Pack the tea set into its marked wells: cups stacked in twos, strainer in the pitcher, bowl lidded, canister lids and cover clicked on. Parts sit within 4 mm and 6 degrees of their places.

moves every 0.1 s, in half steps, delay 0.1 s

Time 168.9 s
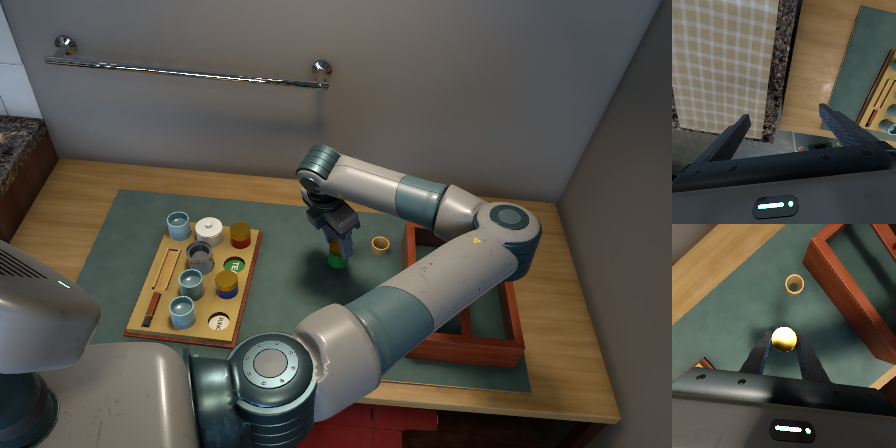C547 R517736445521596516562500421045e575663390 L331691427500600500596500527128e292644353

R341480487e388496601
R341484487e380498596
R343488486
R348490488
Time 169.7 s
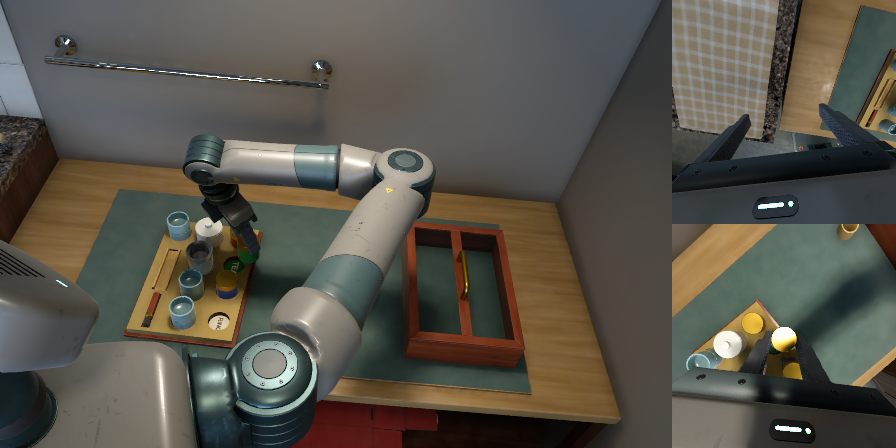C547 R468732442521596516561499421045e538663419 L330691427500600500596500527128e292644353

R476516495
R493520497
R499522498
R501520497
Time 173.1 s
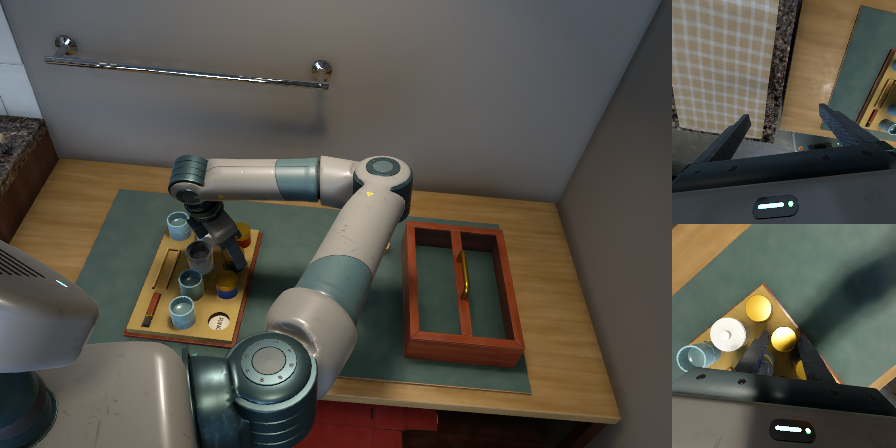C547 R463743442521597516562500421055e533670420 L330691426500600500596500527128e292644353

R500494500
R500480500
R504462500
R523452503499500503500
R547450509498500504500
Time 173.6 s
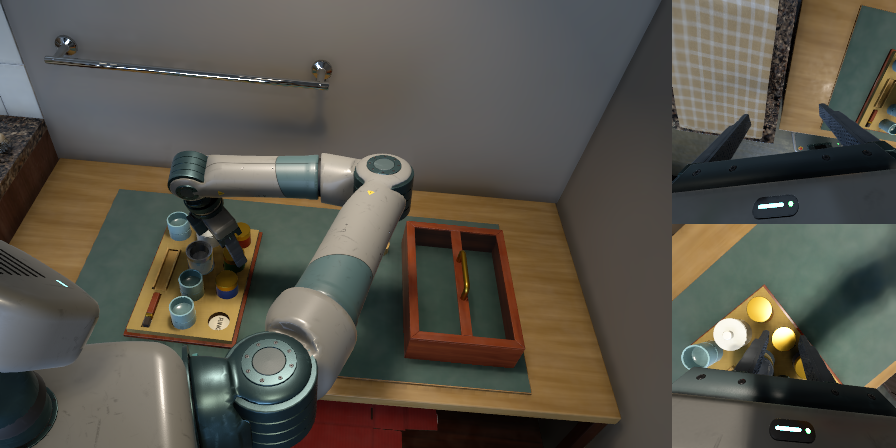C547 R463740442521597516562500421055e533668420 L330691426500600500596500527128e292644353

R583458518494500506500
R613468526493500509500e601476447
R638482532492500510500e620480431
R650492537493500511500
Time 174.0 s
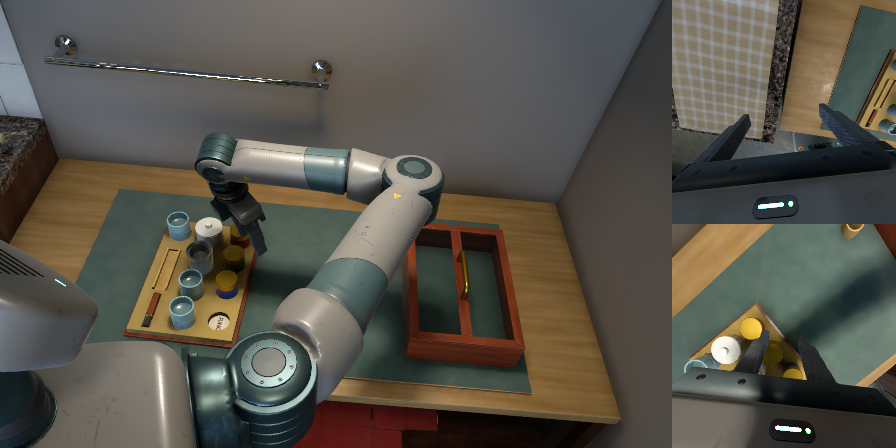C547 R476734445517598513562500421055e544664416 L330691426500600500596500527128e292644353

R656502535493500511500
R657508537493500511500
R659514536492500510500
R657518537492500510500
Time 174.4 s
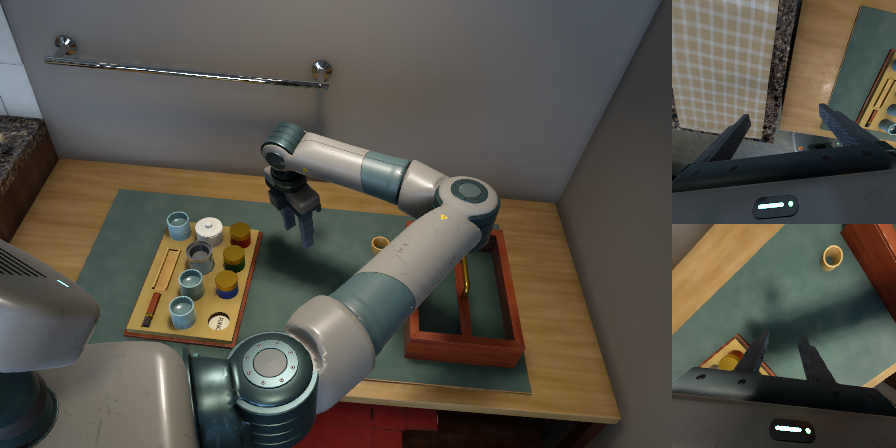C547 R500735451511599509562500421055e563663402 L330691426500600500596500527128e292644353

R657522537492502510500
R656524535493502511500
R650526534493500511500
R639524531494500510500
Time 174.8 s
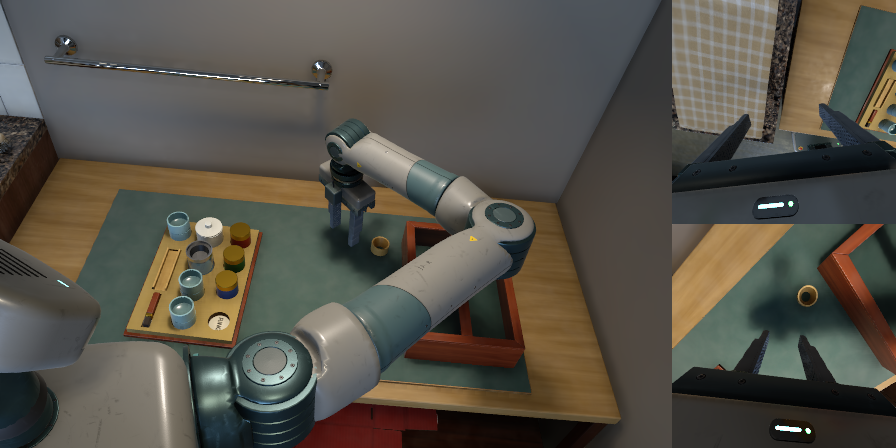C547 R526738458505600503561500421055e575664390 L330691426500600500596500527128e292644353

R613524526495500508500
R584524520e507502491
R548524511498500501500e500498500
R524520505e496504505
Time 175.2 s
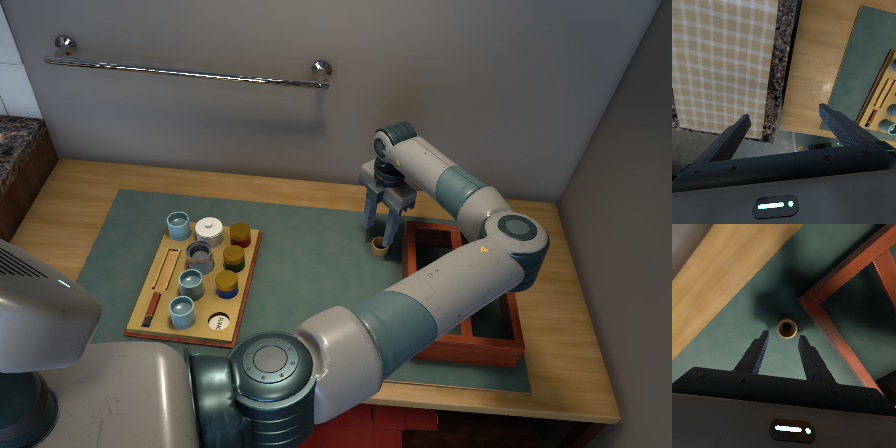C547 R543743462500600500561500421055e579665385 L331691427500600500596500527128e292644353

R507516500e496504505
R501512497
hold
hold
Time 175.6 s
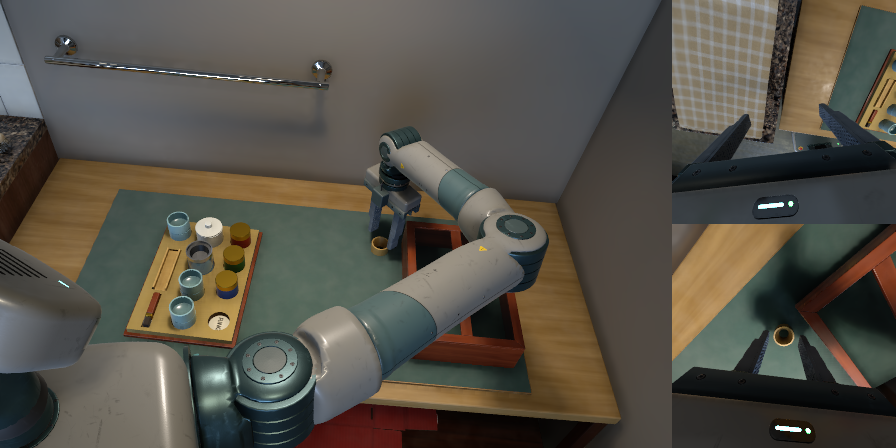C547 R545746463500600500561500421055e579665385 L331691426500600500596500527128e292644353

hold
R499498498
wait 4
R496496498
hold
hold
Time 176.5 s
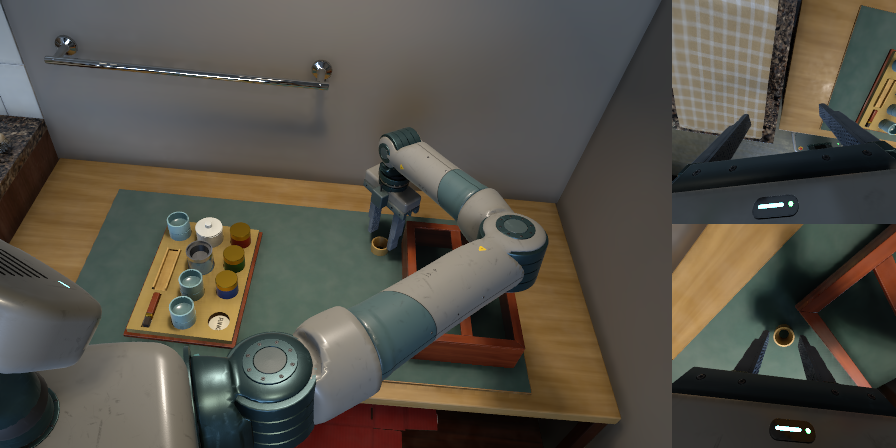C547 R545746463500600500561500421055e579665385 L331691427500600500596500527128e292644353

hold
hold
R498514497
R497528495
R499534494
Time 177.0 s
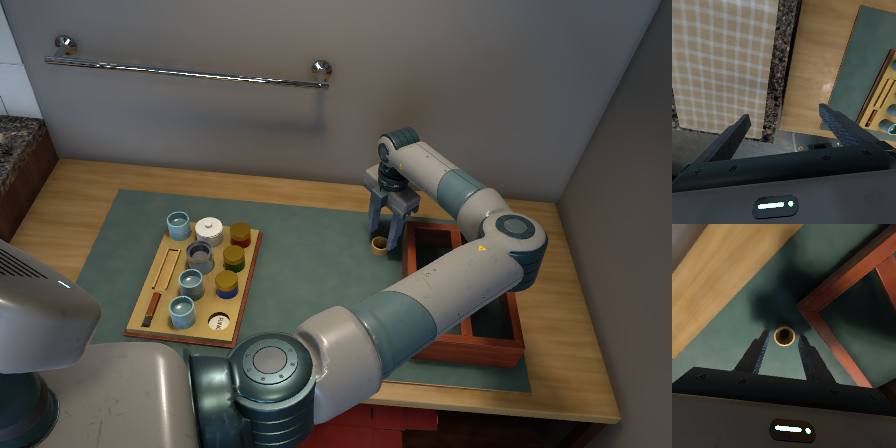C547 R545747463500600500561500421055e579665385 L331691426500600500596500527128e292644353

R498528497
hold
R499506498500500500460
R499500498500500500460
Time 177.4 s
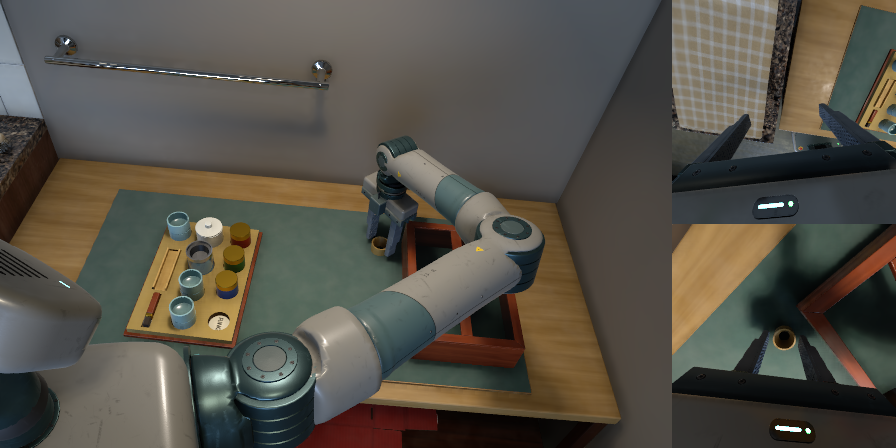C547 R545752462500600500561500421055e578666386 L331691427500600500596500527128e292644353

R499498498500500500460
R499498498500500500490
R499498498500500500490
R499498498500500500490
R499496498
R499490498
R497482495
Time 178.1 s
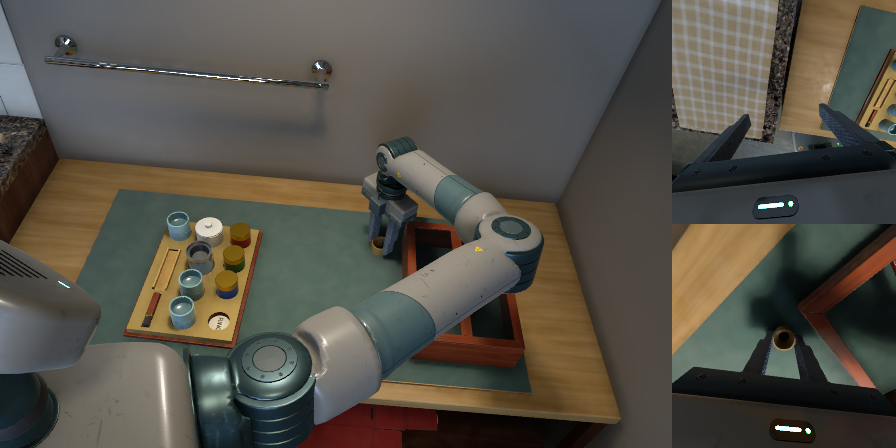C547 R545752462500600500561500421040e578667386 L331691426500600500596500527128e292644353

R479472484
R457464467
R424458447
R398456430
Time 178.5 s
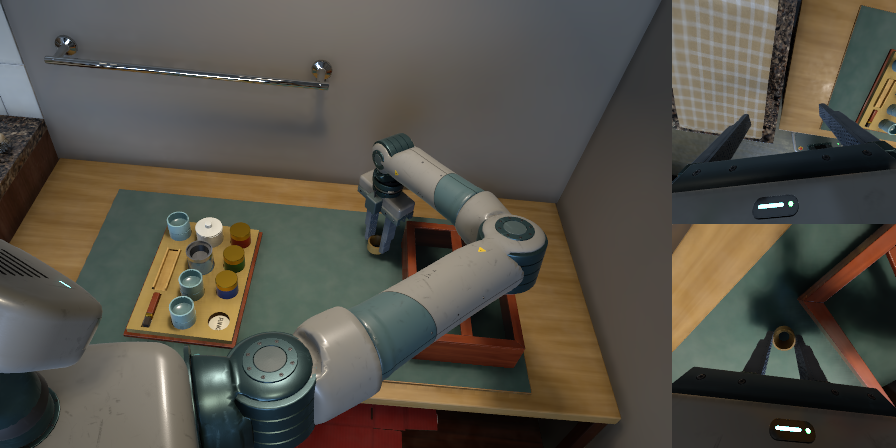C547 R541748460500600500561500421040e579666385 L331691427500600500596500527128e292644353

R377454417
R364452408
R360452404e484490524
R357454401e471488538
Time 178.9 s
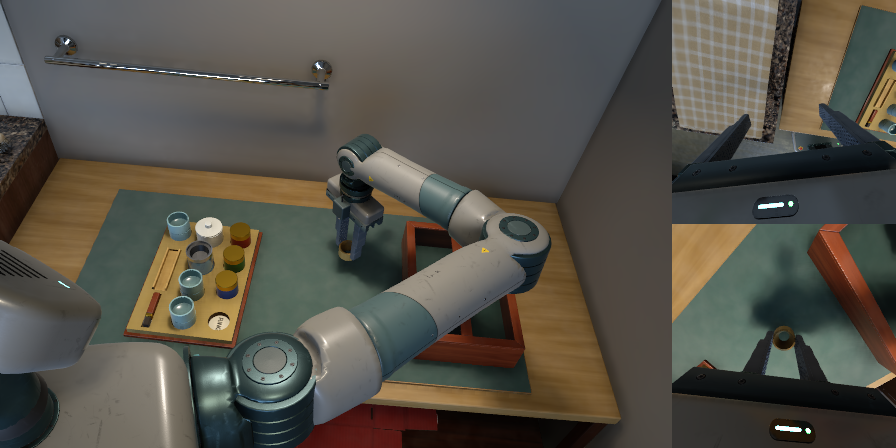C547 R522741447501600501561500421040e580664384 L331691426500600500596500527128e292644353

R357456401 Le501498502
R357460401
R357462401
R357468401
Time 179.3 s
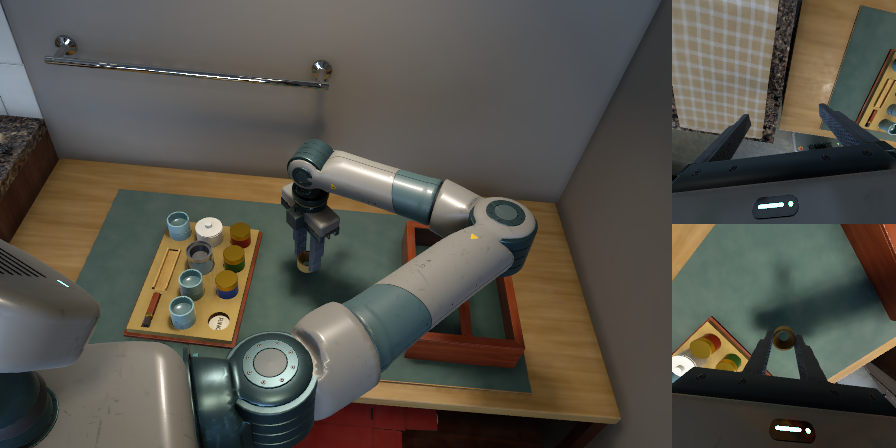C547 R499734432501600501561500421040e575662390 L330691426500600500596500527128e292644353

R357474401
R359482403
R363494407
R374506412
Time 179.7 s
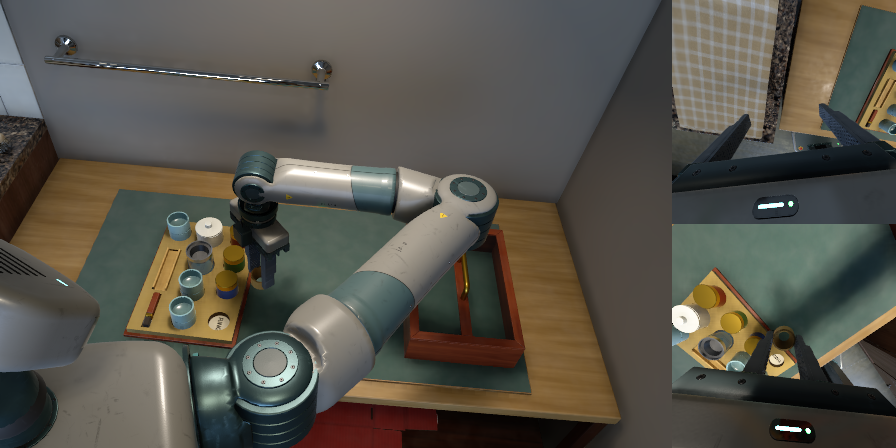C547 R477731417501600500561500421040e563662403 L330691426500600500596500527128e292644353

R397522428
R425534444e421522547
R456544465e453526526
R480550482
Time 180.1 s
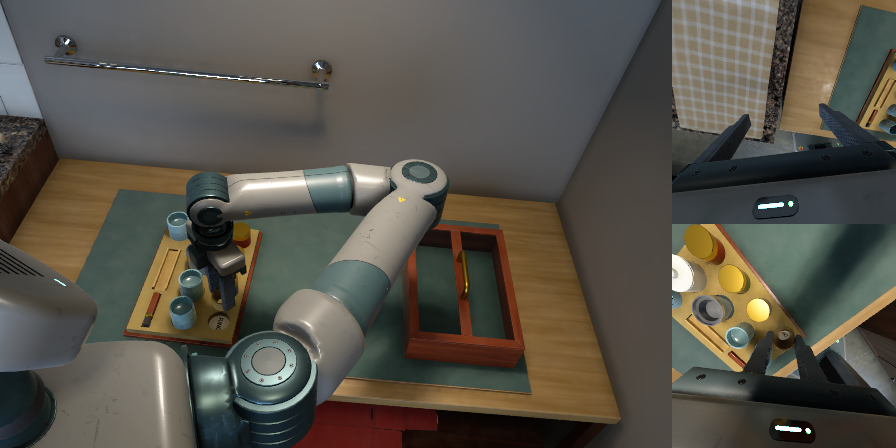C547 R461735406501600500561499421040e546666414 L330691426500600500596500527128e292644353

R493550492
R499546498
R499534498
R499522498
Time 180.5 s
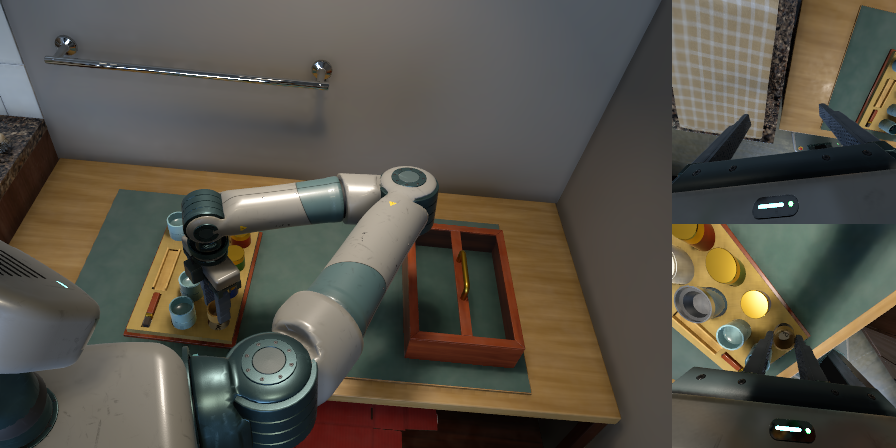C547 R459742405500600499561499421040e543670416 L330691426500600500596500527128e292644353

hold
R502504499
hold
hold
hold
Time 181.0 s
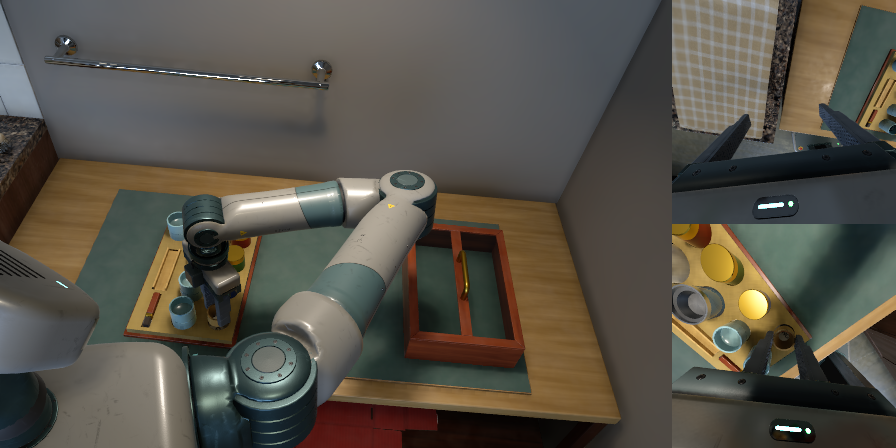C547 R459745405500600500561500421040e543672415 L330691426500600500596500527128e292644353

hold
hold
hold
R503500498
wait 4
R498500497
R498504497
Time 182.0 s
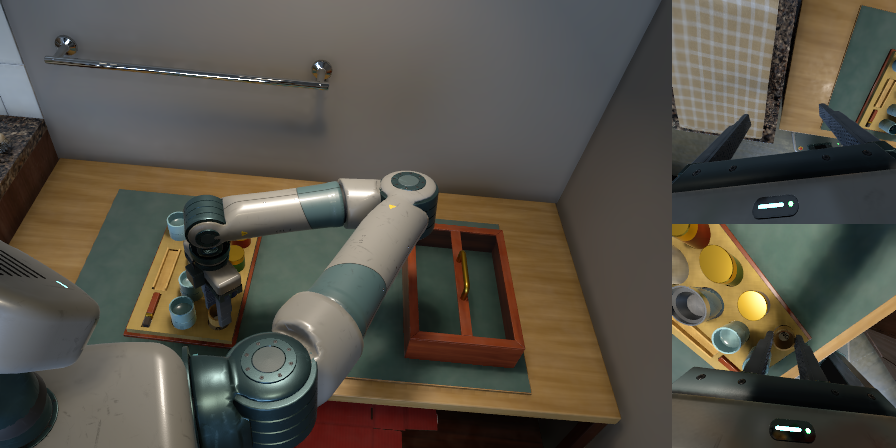C547 R459745405500600500561500421040e543672415 L330691426500600500596500527128e292644353

hold
hold
hold
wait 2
R498500497
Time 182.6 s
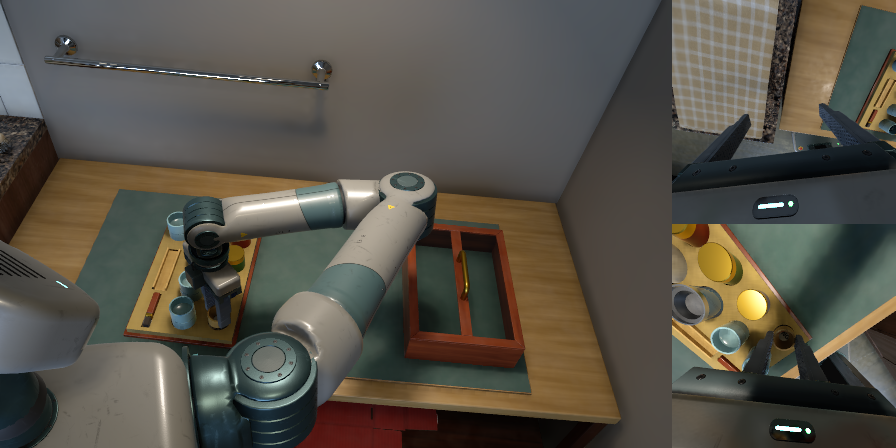C547 R459746405500600500561500421040e543673415 L330691426500600500596500527128e292644353

R498510497
R498520497
R501526497
R501524497
hold
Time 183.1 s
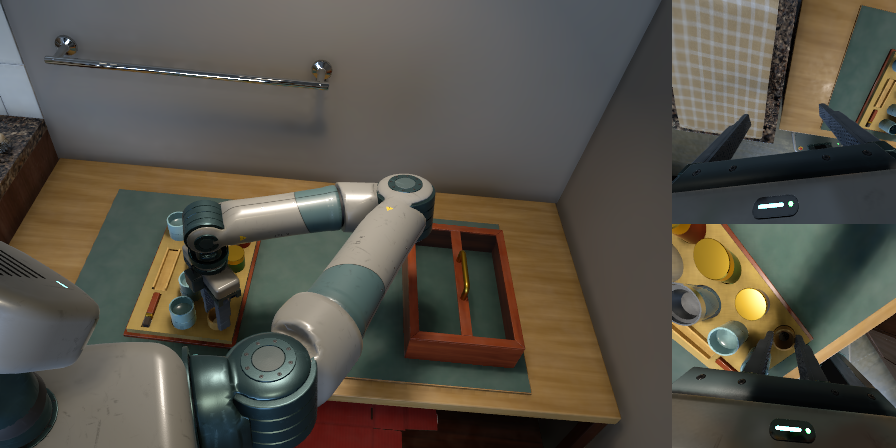C547 R459748405500600500561500421040e543675415 L330691426500600500596500527128e292644353

hold
hold
hold
R501500497500500500511
hold
